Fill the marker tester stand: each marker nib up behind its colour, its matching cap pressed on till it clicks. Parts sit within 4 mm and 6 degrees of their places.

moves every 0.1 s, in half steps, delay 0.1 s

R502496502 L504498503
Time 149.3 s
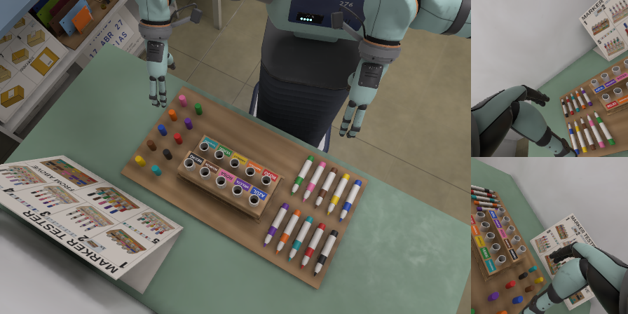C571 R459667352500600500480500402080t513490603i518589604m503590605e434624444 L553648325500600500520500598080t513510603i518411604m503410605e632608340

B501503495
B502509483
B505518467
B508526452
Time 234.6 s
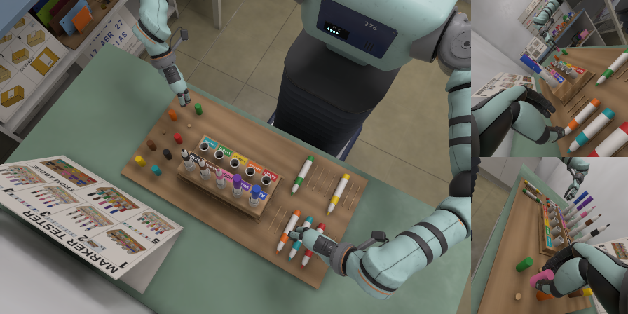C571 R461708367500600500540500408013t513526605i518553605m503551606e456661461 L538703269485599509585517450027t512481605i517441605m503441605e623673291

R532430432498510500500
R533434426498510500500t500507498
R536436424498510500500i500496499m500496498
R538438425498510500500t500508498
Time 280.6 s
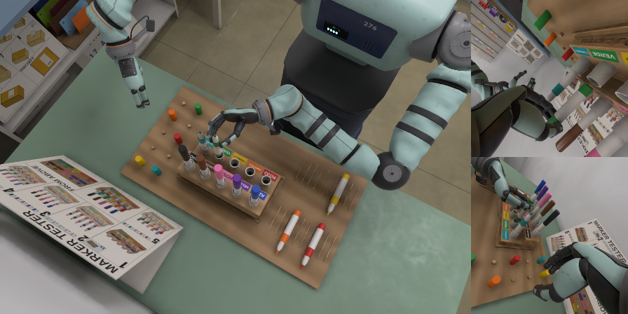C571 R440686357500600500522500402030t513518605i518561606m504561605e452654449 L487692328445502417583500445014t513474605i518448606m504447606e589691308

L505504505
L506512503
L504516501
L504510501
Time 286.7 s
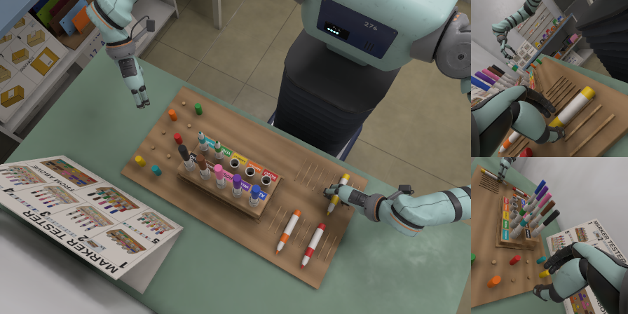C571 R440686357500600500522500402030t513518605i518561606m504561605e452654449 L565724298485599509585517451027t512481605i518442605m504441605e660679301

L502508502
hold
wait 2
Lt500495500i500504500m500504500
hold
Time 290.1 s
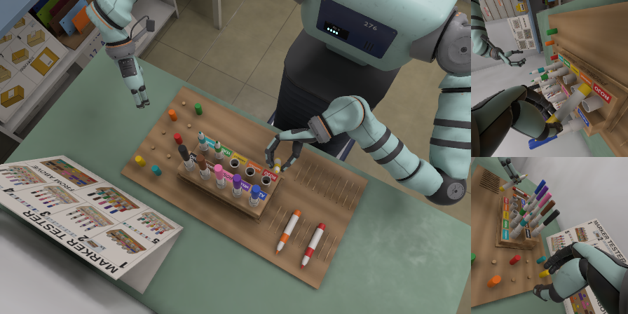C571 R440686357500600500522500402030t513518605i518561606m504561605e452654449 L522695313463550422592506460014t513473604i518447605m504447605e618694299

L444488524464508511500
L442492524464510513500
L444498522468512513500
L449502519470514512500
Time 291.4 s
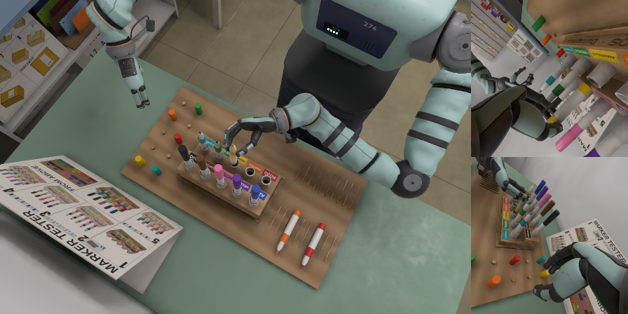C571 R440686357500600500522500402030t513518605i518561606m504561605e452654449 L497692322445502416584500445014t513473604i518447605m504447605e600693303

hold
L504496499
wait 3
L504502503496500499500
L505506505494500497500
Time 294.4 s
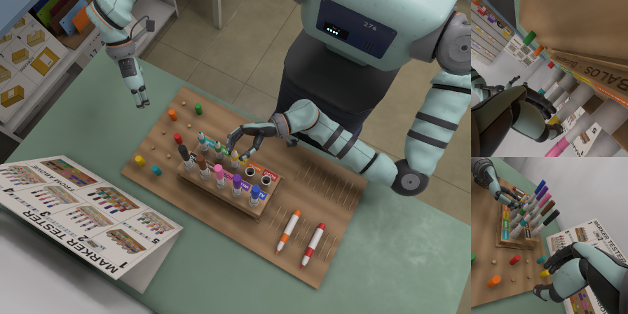C571 R440686357500600500522500402030t513518605i518561606m504561605e452654449 L499702323445502416584498445020t512476604i518443605m503443605e603699306

L542486500524494489500e519498493
L545488482530492486500
L541492468534492487500t501501500
L538496459534492487500
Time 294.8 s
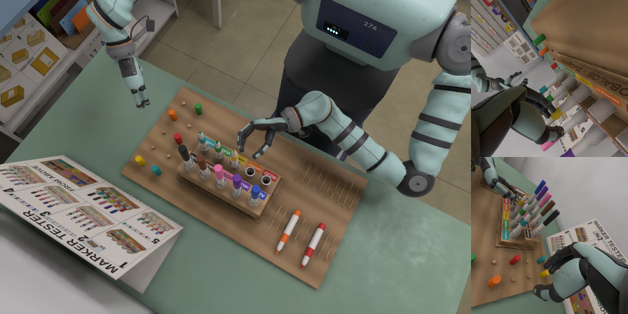C571 R440686357500600500522500402030t513518605i518561606m504561605e452654449 L507700323450521416586500449025t512479604i518442605m503442605e607699305

L535498455537494485500
L533500452536496487500
L532502450534496487500
L532502450534498487500
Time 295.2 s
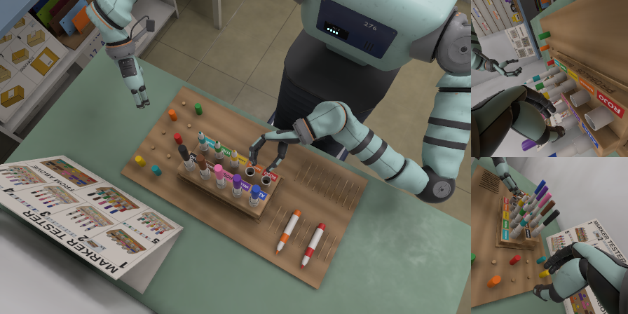C571 R440686357500600500522500402030t513518605i518561606m504561605e452654449 L515701313457548424588505453026t513480604i518441605m503442605e616694300

L530504448536500487500
L528506448536500487500
L526506447536500487500
L524508447536502487500
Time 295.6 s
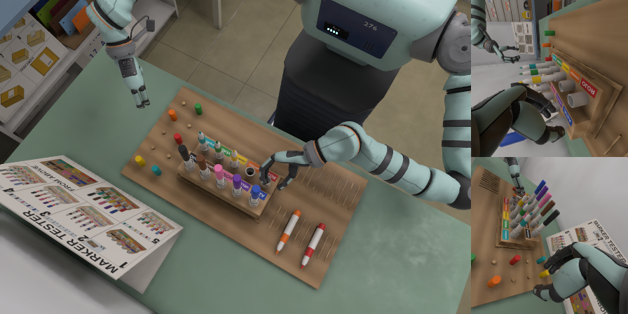C571 R440686357500600500522500402030t513518605i518561606m504561605e452654449 L522704302463571440589508456026t513480604i518441605m503442605e626685294

L524510447536506487500
L522514447536506487500
L518514446536506487500
L516516446536508487500
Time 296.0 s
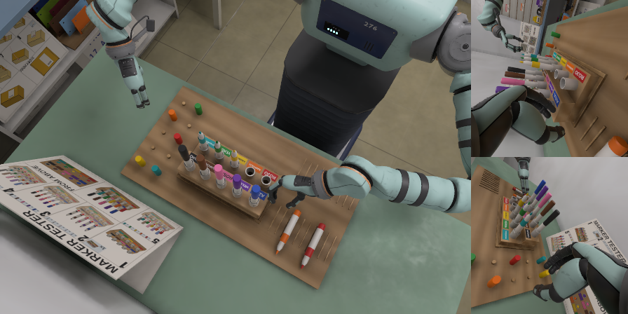C571 R440686357500600500522500402030t513518605i518561606m504561605e452654449 L527707291470588463589512456026t513480604i518441605m503441605e633674291

L514520447536508487500
L512520449534510487500
L507522455532512487500
L504522460530512488500
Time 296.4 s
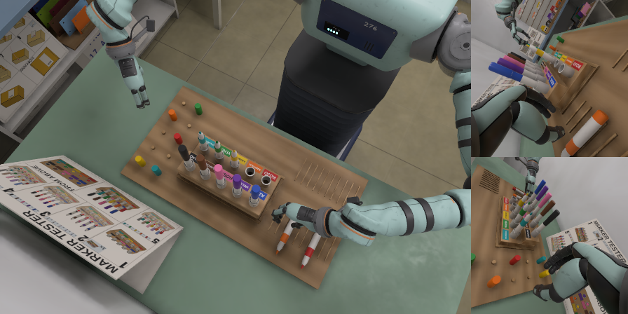C571 R440686357500600500522500402030t513518605i518561606m504561605e452654449 L530712280478597490587515454026t513480604i518441605m503441605e629673291

L502516470522508491500
L501510482513504494500
hold
L502498500500500498500
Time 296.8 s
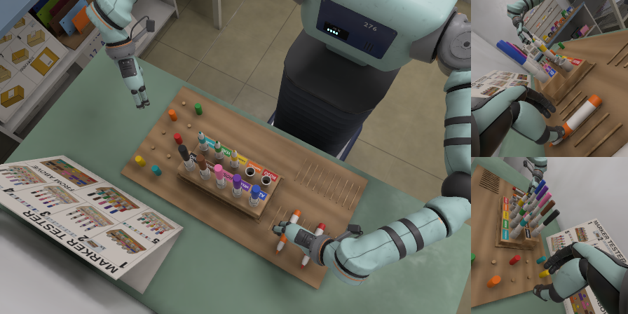C571 R440686357500600500522500402030t513518605i518561606m504561605e452654449 L530717273484598508585518451026t513480604i518441605m503441605e619675291

hold
hold
L504508501
L504518503
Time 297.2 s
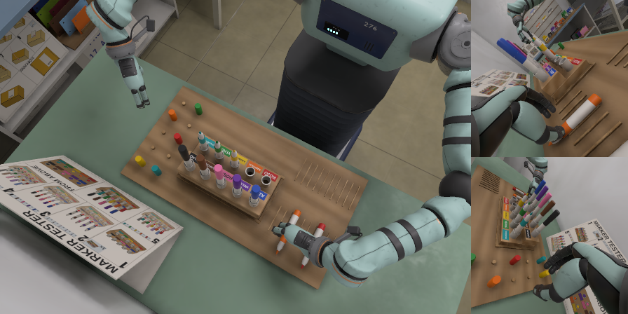C571 R440686357500600500522500402030t513518605i518561606m504561605e452654449 L530717273485599509585517451026t513480604i518441605m503441605e619675291

L502526502
L502530500
L502526500
L502516502
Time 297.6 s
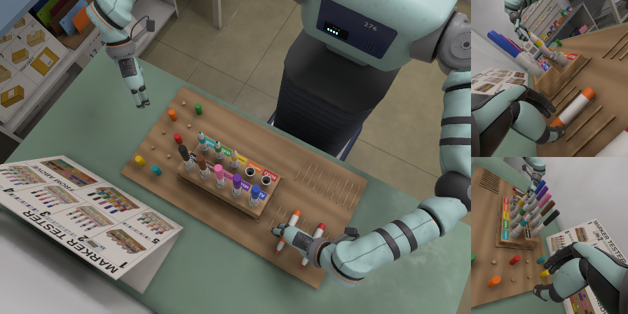C571 R440686357500600500522500402030t513518605i518561606m504561605e452654449 L530723273485599509585517451026t513480604i518441605m503441605e618678292

L504506503
hold
Lt500502501
Lt500503501
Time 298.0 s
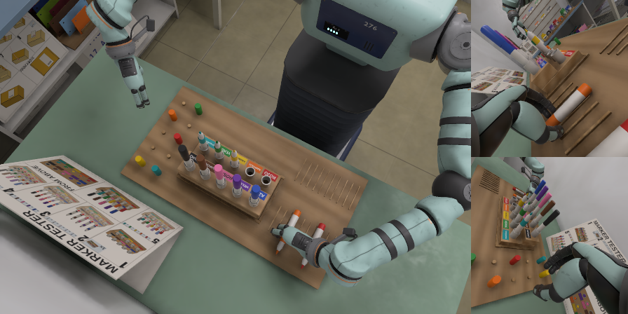C571 R440686357500600500522500402030t513518605i518561606m504561605e452654449 L530725273485599508585517451024t513478604i518441605m503441605e617679293

Lt500499501i500503500m500503500
Lt500496500i500505500m500505500
Lt500496500i500505500m500506500
Lt500495500i500505500m500506500
Lt500494500i500501500m500500499
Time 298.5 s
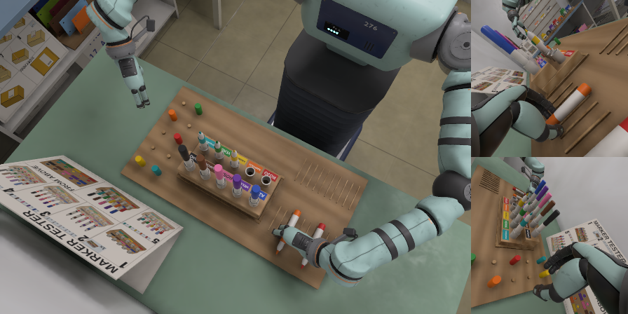C571 R440686357500600500522500402030t513518605i518561606m504561605e452654449 L530725273485599508585517451019t513477605i518445606m503445606e617679293

Lt500494500m500500499
Lt500494499
Lt500496498i499505498m500504499
Lt501493498i499508498m500506499
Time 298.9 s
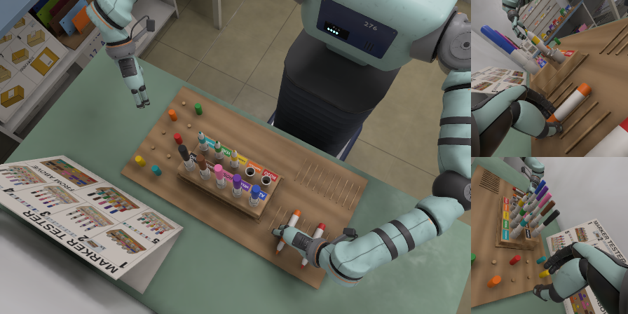C571 R440686357500600500522500402030t513518605i518561606m504561605e452654449 L530725273485599508585517451015t513473605i518445606m503445605e617679293

hold
L502498502t501493498
L504494503498500502500m500503499
L507486507495498503500i500505499
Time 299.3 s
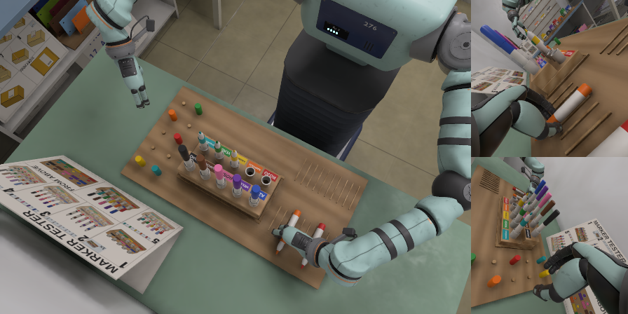C571 R440686357500600500522500402030t513518605i518561606m504561605e452654449 L530725273485599508585517451014t513474605i518447605m503447606e617679293

L510474516489494506500
L510466528480492509500
L511462536474490512500e555478494
L510464542470490514500
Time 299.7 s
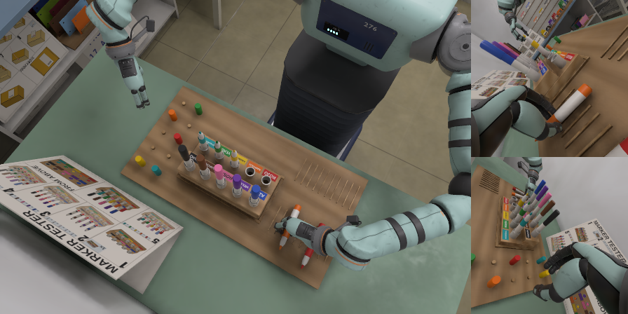C571 R440686357500600500522500402030t513518605i518561606m504561605e452654449 L531720277480598496587516453014t513473605i518447606m503447606e625678292

L506466543468490513500
L501466545468490513500
L499466546468492513500
L497468546468494513500
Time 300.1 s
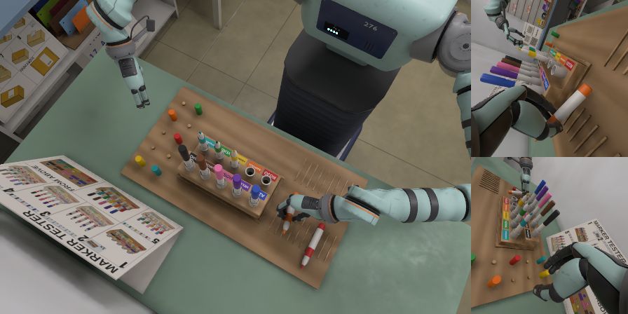C571 R440686357500600500522500402030t513518605i518561606m504561605e452654449 L531713286472591470589513456014t513473605i518447606m503447606e636672291

L493470545466496513500
L491468545466496513500
L489468545466496513500
L488470543464496513500
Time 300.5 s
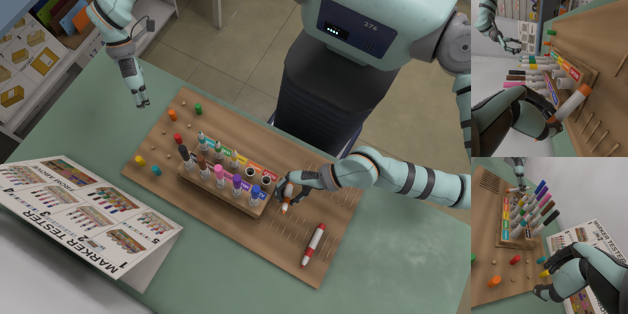C571 R440686357500600500522500402030t513518605i518561606m504561605e452654449 L529706295465577447589510456014t513473605i518447606m503447606e637675292

L486470542464498513500
L483470544466500513500
L481474544466500513500t499493498
L480474541466502513500
